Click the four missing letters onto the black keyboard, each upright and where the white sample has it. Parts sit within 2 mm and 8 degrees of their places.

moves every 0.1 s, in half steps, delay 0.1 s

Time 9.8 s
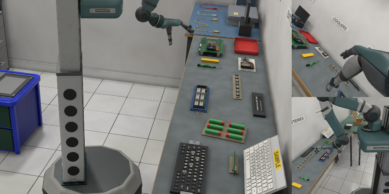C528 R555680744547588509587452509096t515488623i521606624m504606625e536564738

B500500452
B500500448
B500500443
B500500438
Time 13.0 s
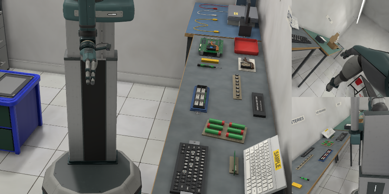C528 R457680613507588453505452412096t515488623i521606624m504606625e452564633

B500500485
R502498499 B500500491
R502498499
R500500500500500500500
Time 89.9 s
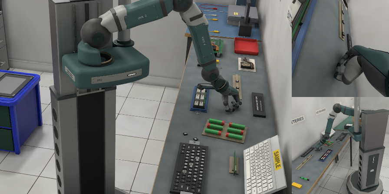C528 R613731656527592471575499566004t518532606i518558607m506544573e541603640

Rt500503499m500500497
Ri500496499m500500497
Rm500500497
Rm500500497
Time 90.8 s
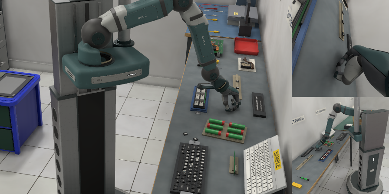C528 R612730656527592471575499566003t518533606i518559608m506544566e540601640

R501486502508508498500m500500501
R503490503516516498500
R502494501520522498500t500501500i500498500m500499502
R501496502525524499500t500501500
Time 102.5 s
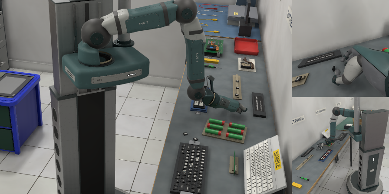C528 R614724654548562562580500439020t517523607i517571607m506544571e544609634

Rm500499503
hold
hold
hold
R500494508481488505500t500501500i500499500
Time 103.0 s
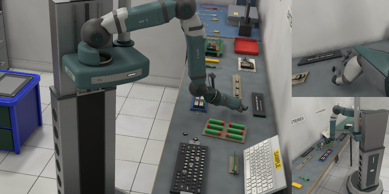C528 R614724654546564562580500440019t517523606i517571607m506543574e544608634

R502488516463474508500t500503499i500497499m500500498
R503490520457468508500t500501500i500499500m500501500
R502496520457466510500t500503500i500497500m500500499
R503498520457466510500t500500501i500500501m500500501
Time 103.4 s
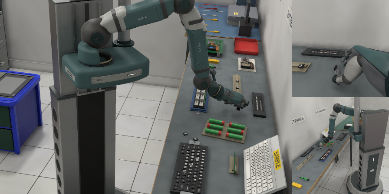C528 R614723657529583547592490461017t517525606i517569607m506544573e541602635

R503498520459464509500t500502500i500497500m500500499
R504502522461464509500t499500500i500499500m500500501
R505506519461462509500t500501500i499500500
R505508517463460508500i500501500
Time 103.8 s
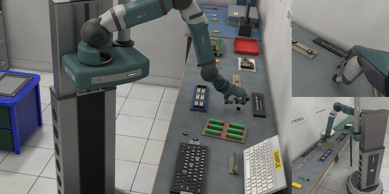C528 R615724661512596525599490491014t517526606i517567608m506544574e540600638

R504512515463460510500
R503516510465460510500t500499500
R503518503469462509500t500499500
R501516498481478505500
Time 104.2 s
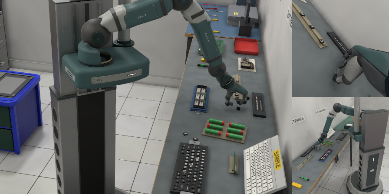C528 R615728662501600501597498523015t517526606i517568608m506544574e541602640

R496510495
R493506491
R492502488
R492500488500502500500
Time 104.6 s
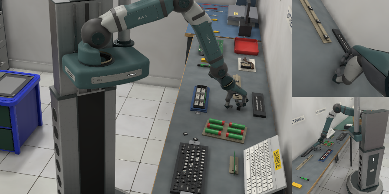C528 R614730660501600498597500525015t517526606i517568608m506544574e541603639

R492498488
R492498488500502500500
R494498487
R495494491500502500500
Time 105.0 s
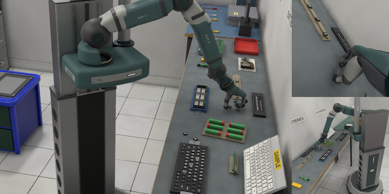C528 R613729657501600498597500524015t517526606i517568608m506544574e541601638

R498490494
R503486495
R509486493
R516490491500502500500
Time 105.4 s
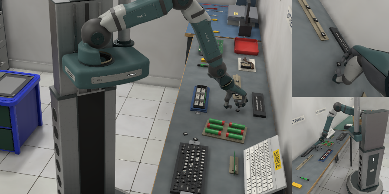C528 R614726656501600498597500523015t517526606i517568608m506544574e540599637

R520494488
R512498492500502500500
hold
hold
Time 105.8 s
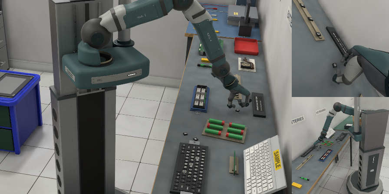C528 R616726655500600498598500522015t517526606i517568608m506544574e540600636

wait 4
R501504504488480493500
R502506508475462484500
R500508508470456481500
R500508508470458481500
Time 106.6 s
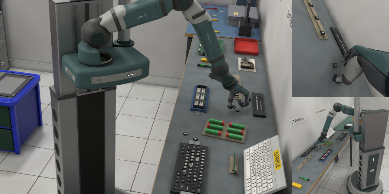C528 R617727655509599487592497540015t517526606i517568608m506544574e541601638

R500508508470458481500
R500510506470460481500
R499514504478472488500
R499516504488484493500
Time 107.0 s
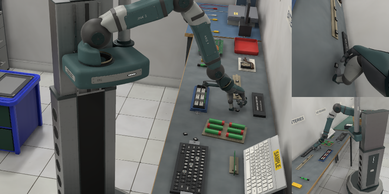C528 R617729656528591470575498566015t517526606i517568608m506544574e541604640

R501510502495492495500
hold
hold
hold
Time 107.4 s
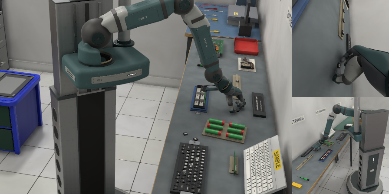C528 R618731656532589468572499570015t517526606i517568608m506544574e542605640

Rt500505500i500495500
hold
Ri501495500
Rt501502500i501495500
Ri501495500
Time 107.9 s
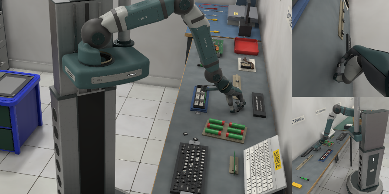C528 R618731656532589468572499570008t517530606i518563608m506544574e542605640

Rt500502500i500495500
Rt500503500i500495500
Rt500504500i500495500
Rt500500499i500499499
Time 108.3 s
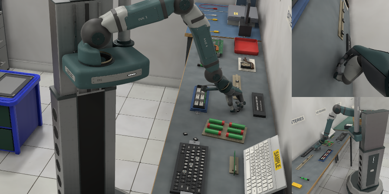C528 R618731656532589468572499570004t518532607i518558608m506544574e542605640

Rt501502498i501497497m500500497
hold
Rt500504498i501495498m500500497
Rt500503499m500500497
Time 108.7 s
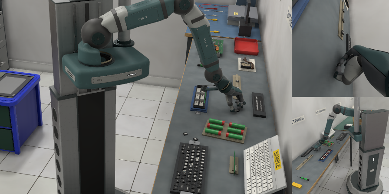C528 R618731656532589468572499570004t518533606i519559608m506544571e542605640

Rt500502499i501496499m500500497
Rm500500497
hold
Ri500495498m500500498
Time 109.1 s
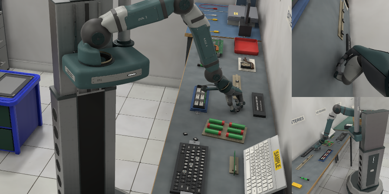C528 R618730656532589468572499570003t518533607i519559608m506544568e542605640

R500500500t500503498
Rm500501498
R500498500
Rt500501499i501496498
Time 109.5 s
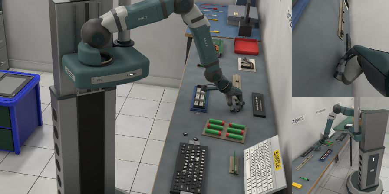C528 R618730656532589468572499570004t518533607i518559609m506545566e541605640

R500496500m500499501
Rm500499502
hold
hold
hold
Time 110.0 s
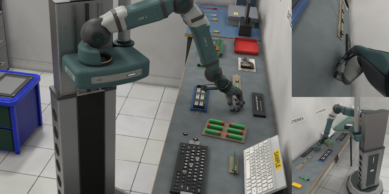C528 R618730656532589468572499570003t518533607i518558609m506544567e541604640

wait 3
R498494499
R497490497
R497488497499500502500
R495486495
R483480490501502502500t500502499m500500501
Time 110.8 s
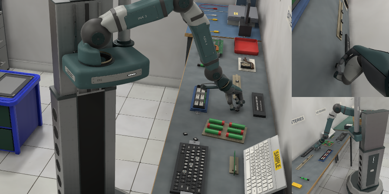C528 R617728656532589468572500570001t518533606i519555607m506544567e540602640

R468474484i500499500
R447472475501504502500t499504501i500496501m500500507
R430474466501506502500t499504501
R420480458501506502500t499504501
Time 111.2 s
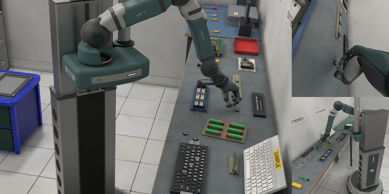C528 R608722652530590468573500568000t518536606i519553608m507543571e536592637

R414488453501508502500t500504500
R429494460t500504500
R467498478500504500500t500502500
R494500493t501502498i501497498m500500499
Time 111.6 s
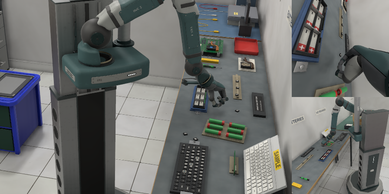C528 R592720644528590467576500565000t517540607i519552608m507543574e533586634

Rm500500497
hold
R500500500500500500500m500500498
R509500504t500499500i500501500
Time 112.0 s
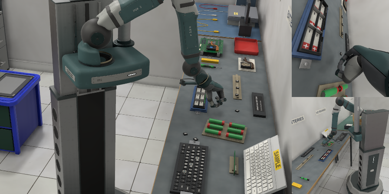C528 R592720643528590467576500565000t518540606i520551608m507544571e533586634

R524502512500498500500t500494501i499508500m500500501
R543506521t500490499i498515500m500500503
R562508530500496500500t500488501i498515500
R572512536500496500500t499491502
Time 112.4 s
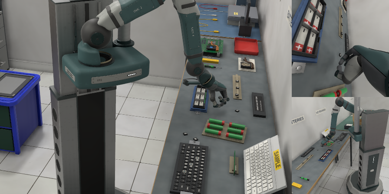C528 R601721647528590468575500566008t518531606i518564608m507543574e535590636

R577516539500496500500t499495501i499504500
R565518534500496500500
R546520524
R523514514499498498500
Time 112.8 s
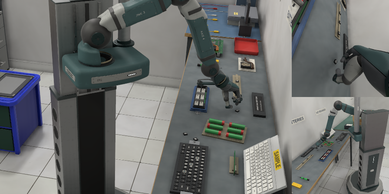C528 R615725654529590468573500568015t517526607i517568608m507544574e539599639

hold
R501500502
hold
hold
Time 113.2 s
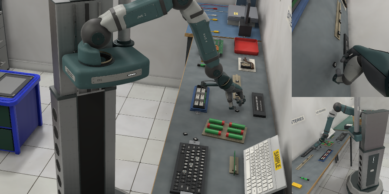C528 R616726655530590468573500568015t517526607i517568608m507544574e540600639

hold
hold
R501512502497496497500
R504524505496494493500
R505524503496494495500
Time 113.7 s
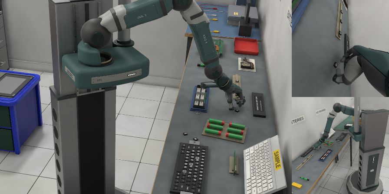C528 R617729655533589468571499570015t517526607i517568608m507544574e541603640

R502518501
hold
R498502501
hold
hold
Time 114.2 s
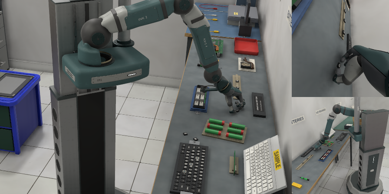C528 R617731656534588467570499571015t517526606i517568607m507544574e542605640

Rt501500500
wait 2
Rt501505500i500495501
hold
Ri501495500
Ri501495500
Rt500501500i501495500
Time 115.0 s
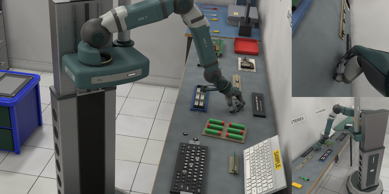C528 R617731656534588468570499571008t518530607i518563608m507544574e542605640

Rt500502500i500495500
Rt500503500i500495500
Rt500503500i500495500
Rt500500499i500499500
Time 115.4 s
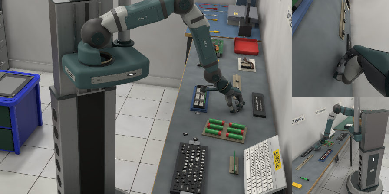C528 R617731656534588468570499571004t517532607i518559608m507544574e541605640

Rt501502498i501498498m500500498
Rt501503498i501497498m500500497
Rt501504499m500500497
Ri500496499m500500497
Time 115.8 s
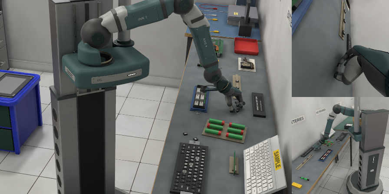C528 R617731656534588468570499571004t518533606i519559608m507544572e542605640

Rm500500497
Rm500500497
R502508499503504503500
R504514499508510506500m500500497
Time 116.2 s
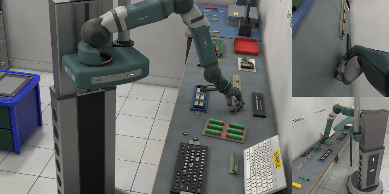C528 R617731656533589468571499571003t518533607i518559608m507544568e542605640

R504518499513518511500
R503518497517524516500
R503518497522530519500m500501498
R503518495524534518500
